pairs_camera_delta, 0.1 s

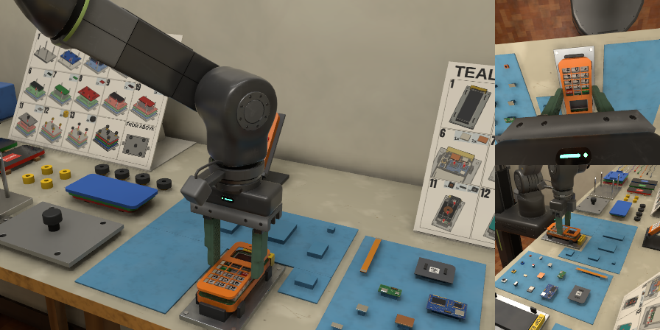R -17 131 705, -2 92 40, -90 -19 39, 55. Camera 454, 1 -92 -40

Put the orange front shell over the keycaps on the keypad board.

position x=+1 y=+6 z=+3 rotation rx=+0.0 ry=-0.3 rz=+0.7 grip=-10
